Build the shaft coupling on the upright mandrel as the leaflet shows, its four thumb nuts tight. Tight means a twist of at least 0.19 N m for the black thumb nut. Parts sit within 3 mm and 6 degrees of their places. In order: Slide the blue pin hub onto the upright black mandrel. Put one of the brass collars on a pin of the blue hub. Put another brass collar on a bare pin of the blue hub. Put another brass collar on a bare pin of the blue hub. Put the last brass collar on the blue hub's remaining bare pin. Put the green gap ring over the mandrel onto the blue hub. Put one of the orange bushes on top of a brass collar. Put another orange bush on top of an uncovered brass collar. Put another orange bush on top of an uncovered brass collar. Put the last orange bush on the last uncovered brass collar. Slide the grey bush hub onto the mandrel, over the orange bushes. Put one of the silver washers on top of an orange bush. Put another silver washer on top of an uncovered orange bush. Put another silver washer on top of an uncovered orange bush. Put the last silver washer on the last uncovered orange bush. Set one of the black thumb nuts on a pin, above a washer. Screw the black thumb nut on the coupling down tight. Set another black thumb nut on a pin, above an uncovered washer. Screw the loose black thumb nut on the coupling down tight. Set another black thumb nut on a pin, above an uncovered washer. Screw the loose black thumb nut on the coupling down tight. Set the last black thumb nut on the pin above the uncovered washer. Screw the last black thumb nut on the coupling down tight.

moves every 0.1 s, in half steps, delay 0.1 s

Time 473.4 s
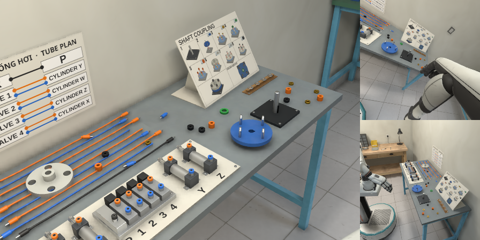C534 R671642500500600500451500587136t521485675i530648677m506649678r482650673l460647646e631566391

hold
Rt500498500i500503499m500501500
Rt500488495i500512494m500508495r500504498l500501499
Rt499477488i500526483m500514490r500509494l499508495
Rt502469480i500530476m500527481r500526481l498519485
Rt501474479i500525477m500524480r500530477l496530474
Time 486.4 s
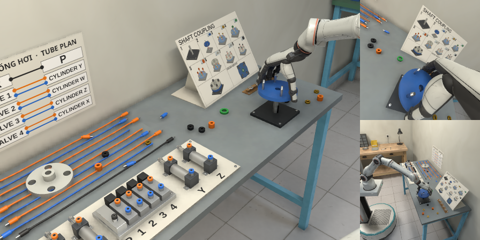C534 R589691575503600495441506581136t522487675i530652674m506649678r482643673l460642649e626591458

R503502499
R503504499
R501504498
R501504498
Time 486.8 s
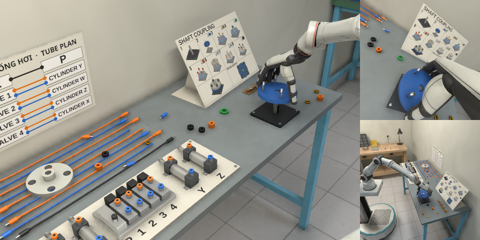C534 R589693575503600495441505581136t523486675i530652674m506649678r482643673l460642649e626591459

R501504498
R501504498t496524502i498483504m502483501
R501504498
R503504499
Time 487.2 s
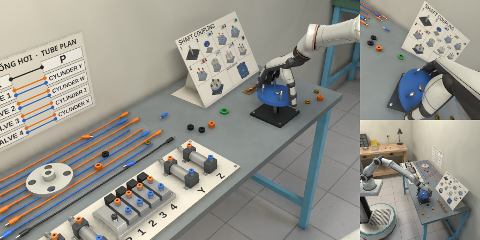C534 R589696575503600495441505580136t523487675i530652674m506649678r482643673l460642649e626592460

R503504499
R501506498
R501506498
R500506500
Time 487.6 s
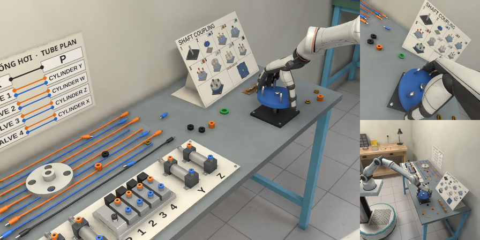C534 R589698575503600495441505580136t523487675i530652674m506649678r482643673l460642649e626592460

R500504500t494523502
R501504498
R501504498
R503504499
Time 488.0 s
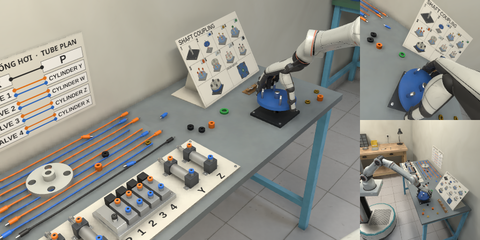C534 R589701575503600495441505580136t523487675i530652674m506649678r482643673l460642649e626593461

R503504499
R503506499
R501506498
R501506498
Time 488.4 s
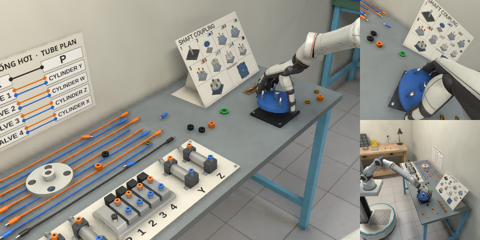C534 R589703575503600495441505580136t523487675i530652674m506649678r482643673l460642649e626594462

R501506498
R503504499i498482505
R503504499
R503504499
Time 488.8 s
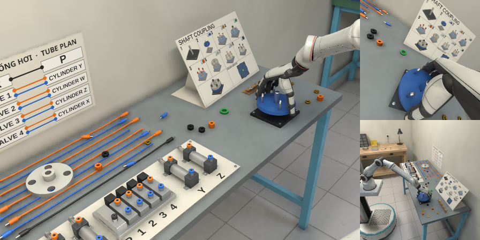C534 R589706575503600495441506580136t522487675i530652674m506649678r482643673l460642649e626595462

R502504501
R500504500
R501504498
hold
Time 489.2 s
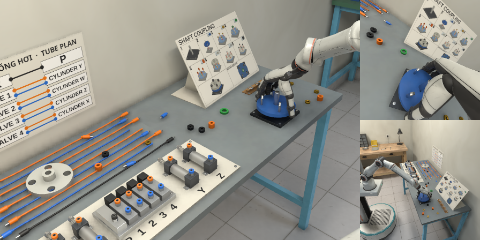C534 R589707575503600496441505581136t523487675i531652674m506649678r482643673l460642649e626595463

hold
R501494498500500500500
hold
hold
hold
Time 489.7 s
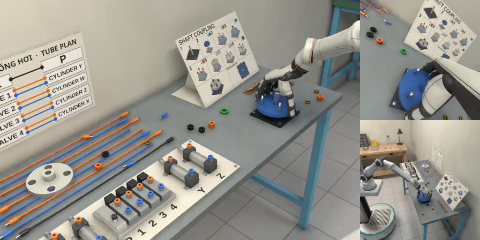C534 R589707575503600496441505581136t522487675i531652674m506649678r482643673l460642649e625595463

R501492498
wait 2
Rt494522502
R501498498t495519502i498484504m501485501r501495501
Rt498507502i499493502m501494501r501498500l500501500
Rt500499500i500501500m500501500r500501500
Ri500502499m500501499
Rt500501500i500503498m500503498r500503500l500502499
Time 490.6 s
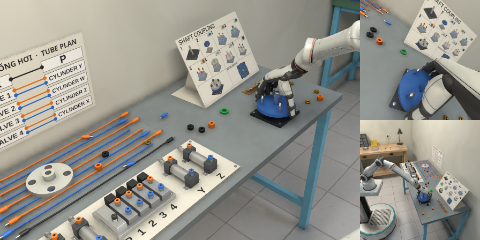C534 R589707576503600496441505581136t522483674i531653674m506650678r482643673l460642648e625595463

Rt500501501i500502498m500502498r500503500l500502499
Rt500498500i500505497m500504498r500505499l500504498
Rt500487494i499511493m500510494r500513494l500512492
Rt499480489i499516489m500512492r501514492l501513492
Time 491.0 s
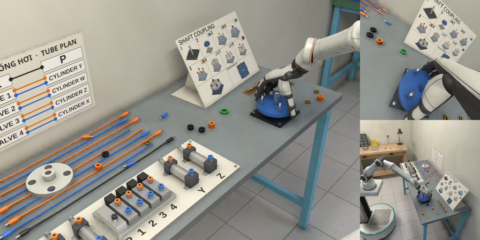C534 R589707575503600496441505581136t522482674i531657671m506654675r482648673l460646647e626595463

Rt501484489i499513490m500512491l500516488
Rt498493494i500506495m500506496r500510494
Rt499499498i499500500m500502499r500507496l499506495
Rt499502501i500497503
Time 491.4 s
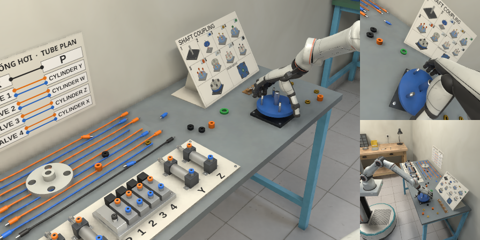C534 R589707575503600496441505581136t522465664i530671661m506667666r482664664l460663634e626595463

Ri500496504
Ri500496503
Ri500497502
hold
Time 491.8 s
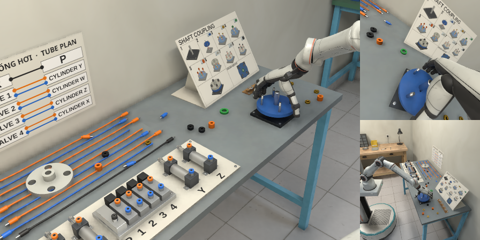C534 R589707575503600496441505581136t521467665i530666665m506666667r482667662l460663634e626595463

hold
R501484498
R502466501
R502436501
R506418502498500499500
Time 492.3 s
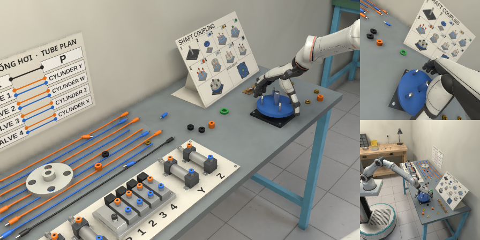C534 R589704576503600496441505581136t521467665i530666666m506666667r482667662l460663634e626594462

R523428519
R539454540
R540480541
R533490531
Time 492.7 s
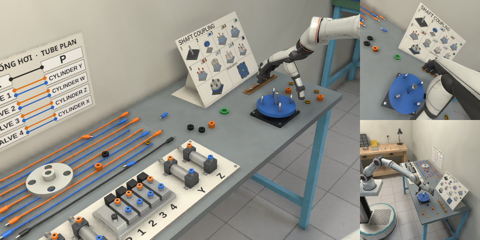C534 R595689581503600495441506580136t521467665i530666666m506666667r482667662l460663634e629595463

R518496515
R507496503502500501500
R499498497
R499498497
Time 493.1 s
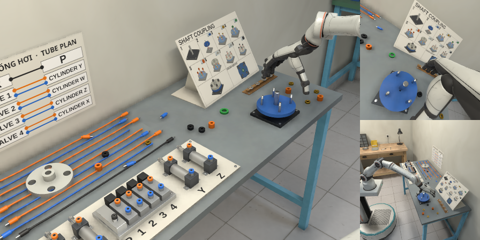C534 R598689585503600495441506580136t521467665i530666666m506666667r482667662l460663634e630597464

hold
hold
Rt500501500i499499501m500498500
Rt500504503i497495504m499476503r500488503l500498502
Rt503508506i494489508m500426488r500441502l500475513
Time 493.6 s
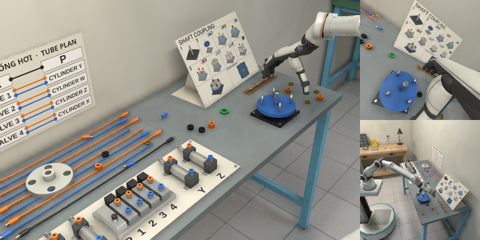C534 R598689585503600495441506580136t521467665i530666666m506666667r482667662l460663634e629596464

Rt501514509i493483510m502407458r502400468l507420510
Rt501514508i495487507m503427440r503410434l510398471
Rm503468453l508426440
Rt499504502r502492466l505470447
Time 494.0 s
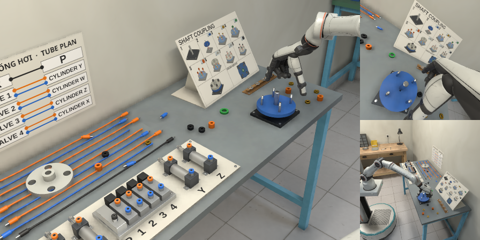C534 R598689585503600495441506581105t523482674i522650676m508565619r485560616l467566628e629596464

Rm501498493r501499489l501497473
Rr500500493l501500495
Rt499505501i499494501m500500498r500499496l501501495
Rt500511501i500488501
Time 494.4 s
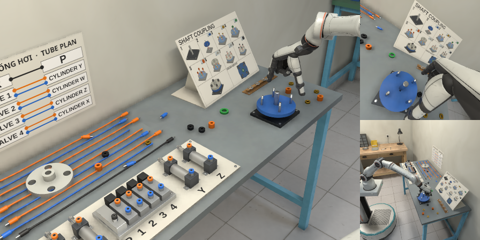C534 R598689585503600495441506581099t522484675i522646677m509562606r486557596l469555588e629596464

Rt500512501i500489500
Rt500513500i500493499l500500499
Rt500512500i500493499
Rt500513500i500489500
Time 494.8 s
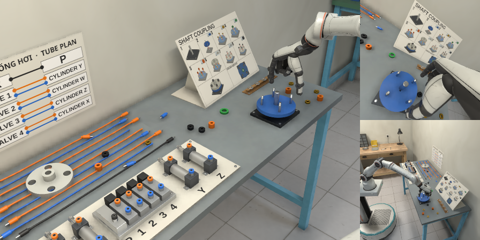C534 R598689585503600495441506580076t522500677i522632678m509562605r486557594l470556585e629596464

Rt500513500i500489500
Rt500512500i500488500
Rt500510499i500488495
Rt500509495i500488490
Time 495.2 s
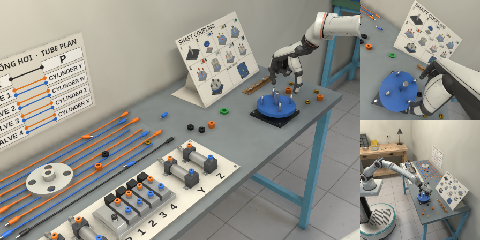C534 R598689585503600495441506580056t522514677i522619678m509562605r486557594l470556585e629596464

Rt500510488i501488481
Rt501509484i502489483
Rt500504490i502490489
Rt501504490i501497497
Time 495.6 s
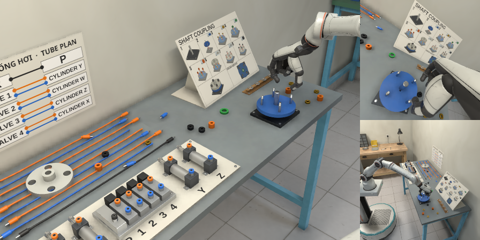C534 R598689585503600495441506580031t523528663i523600658m509562605r486557594l470556585e629596464

Rt501506494i500496500
Rt501508494i500497500
Rt500504498
Rt500502499
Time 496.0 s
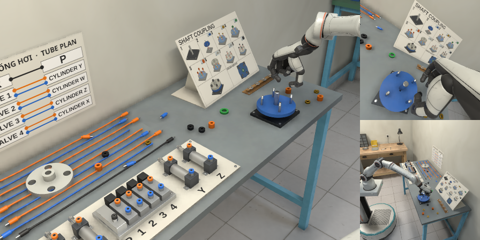C534 R598689585503600495441506580022t523535655i524595657m509562605r486557594l470556585e629596464

Rt501501500
R506496500i500499500
R519492507t501504499i501496499m500500498r500500498l501500498
R537502514502500501500t500501500i500499500m500500501r500500499l501500500
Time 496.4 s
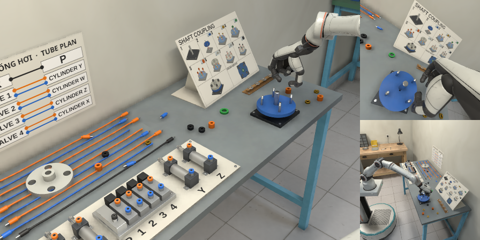C534 R600688585503600495441506581019t524537654i524594656m509562605r486557594l470556585e630597465

R558528522t500503499i500497499m500500499r500500499l500500499
R571550528503500503500t500501500i500502500m500500501r500500501l500500501
R574558530505502504500
R574556530506502502500t500500501
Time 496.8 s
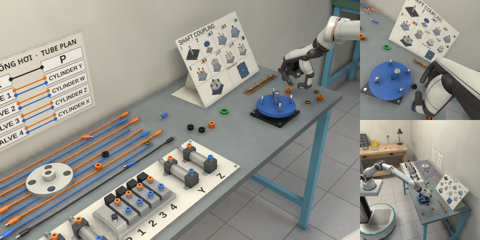C534 R614698592501600497441503581017t524539654i525594656m509562605r486557593l470556585e636603470

R571554528506500502500
R559546524
R543532516
R522516508502502501500
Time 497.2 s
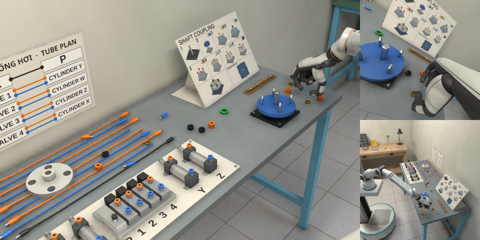C534 R626708597500600499441501581018t524539655i525594656m509562605r486557594l470556585e641611475

R510506502
hold
hold
R499496497
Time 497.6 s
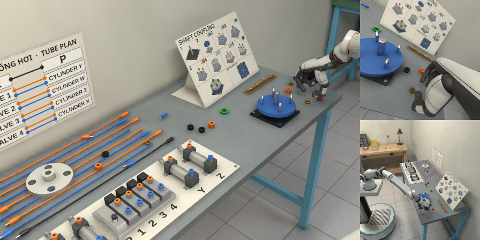C534 R628709598500600499442500581018t524539655i525594656m509562605r486557594l470556585e643613476

hold
hold
R495510490
R491524484
R492534486
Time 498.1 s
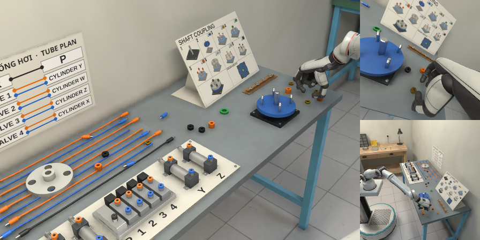C534 R628711597500600499441500581018t524539655i525594656m509562605r486557594l470556585e643613476

R495534492503500499500
R498526495
R499514497
R501504498500500500500
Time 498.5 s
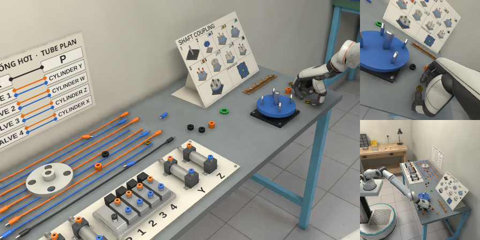C534 R627718596500600501441500581018t524539655i525594656m509562605r486557594l470556585e642614476

R501500498
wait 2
R499500497
R499502497
hold
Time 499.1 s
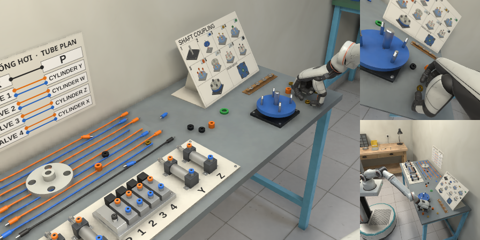C534 R627719596500600500441500581018t524539655i525594656m509562605r486557594l470556585e642614476

Ri499500501
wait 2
Rt500505500i500496501
hold
Ri500495500
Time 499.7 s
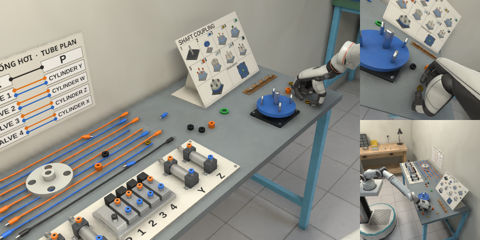C534 R626718596500600501441500581013t524543655i524591657m509562605r486557594l470556585e642614476

Rt500502500i501495500
Rt500502500i501495500
Ri500495500
Rt500503500i500496501
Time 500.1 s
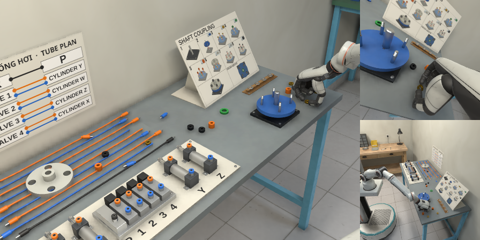C534 R626719596500600501441500581007t524545655i525586656m509562605r486557594l470556585e642614476

Rt500503500i500496501
Rt500499499i500499500
Rt501503498i501497498m500500499r500500498l500500498
Rt501507496i501493496m500500495r500500496l501500496
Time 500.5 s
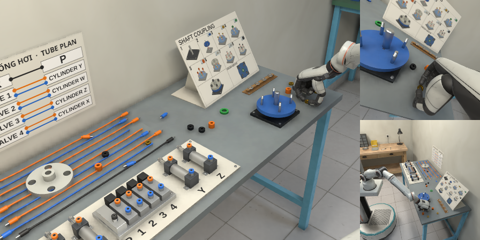C534 R626719596500600500441500581006t524546654i526584656m509562605r486557593l470556584e642614476

Rt501509496i501492496r500500496
Rm500500495r500500496l501501496
Rt501510496i502490496m500500496r500500496l501501496
Rm500500496r500500496
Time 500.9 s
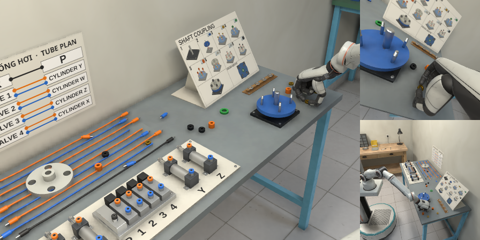C534 R626719596500600500441500581005t525546654i525584656m509562599r486557589l470556580e642614476

Rm500500496r500501496l500501497
Rm500500496r500501496l500501497
R501496498m500500496r500501496l500501497
R501488496m500500496r499501497l500501497
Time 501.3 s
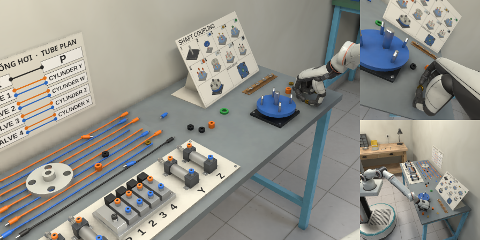C534 R627719596500600500441500581005t525546654i526584656m509562594r486557584l470558576e642614476

R501474496
R502456494m500501497r499502498l500501498
R507440488
R515426478
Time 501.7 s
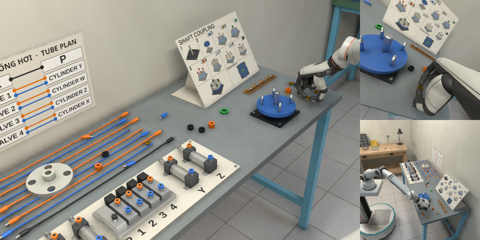C534 R627712595500600501441500581005t525546654i526583656m509562590r486559581l469559573e642611475

R519418473m500501499r500502499
R519416471
R518430475
R513450481
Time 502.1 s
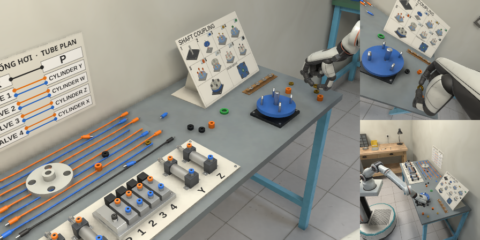C534 R632694589500600501442499581006t525546654i526583656m509564589r486561580l469559572e644599466

R507470488
R502488494
hold
R499498497
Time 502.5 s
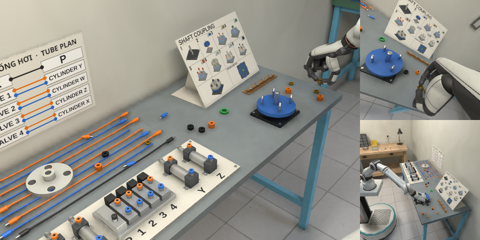C534 R633690588500600501441500581006t525546654i526583656m509564589r486561580l469559572e644597465

hold
B502502500
B510508500
B520517500
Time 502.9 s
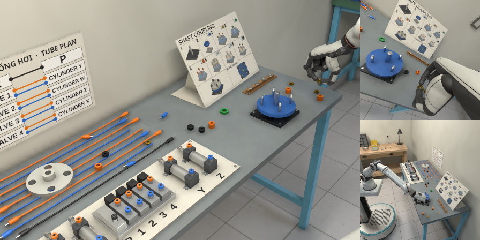C534 R632690588500600500441500581006t525546654i526583656m509564589r486561580l469559572e644597465

B531525500
B538531500
B544536500
B546538500
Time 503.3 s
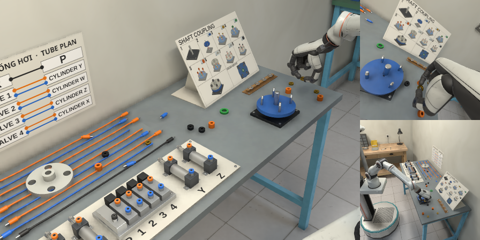C534 R615690595500600500441500581006t525546654i526583656m509564589r486561580l469559572e629597471

B546538500
B544537500
B540533500
B533527500
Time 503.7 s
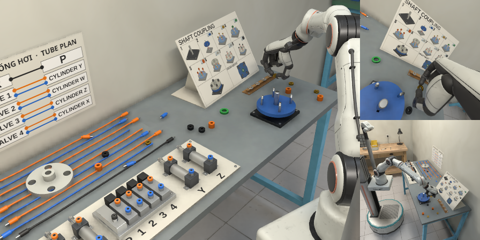C534 R587690605501600500441500581006t525546654i526583656m509564589r486561580l469559572e599597482

B525520500
B515512500
hold
hold
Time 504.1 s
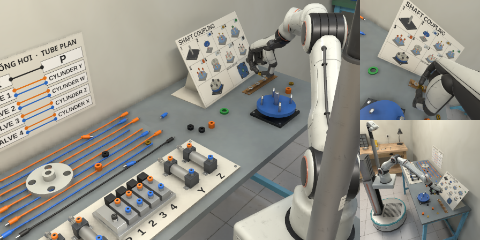C534 R578690609501600500441500581006t525546654i526583656m509564589r486561580l469559572e590597486

hold
hold
hold
hold
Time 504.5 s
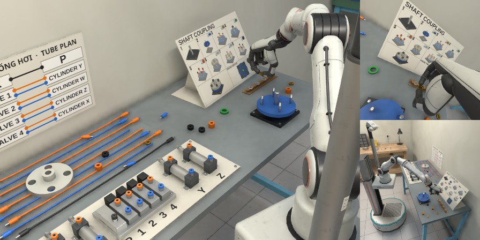C534 R579690609500600500441500581006t525546654i526583656m509564589r486561580l469559572e591597486

hold
R507486488500502500500
R518478475500508500500
R537486452500516500500
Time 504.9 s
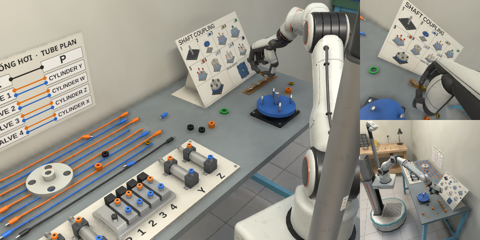C534 R581688606500600500444500583006t525546654i526583656m509564589r486561580l469559572e591594483

R550504433500522500500
R559514422500526500500
R560516420498528499500
R559516422498528499500
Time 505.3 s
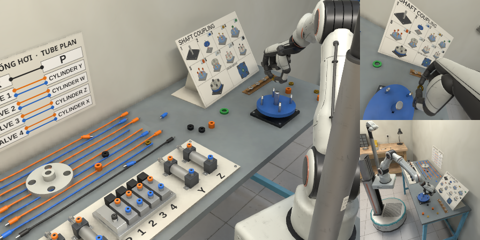C534 R591690593500600501458499591006t525546654i526583656m509564589r486561580l469559572e592585473

R554514430498524499500
R542512443498514499500
R527508461498508499500
R514504480
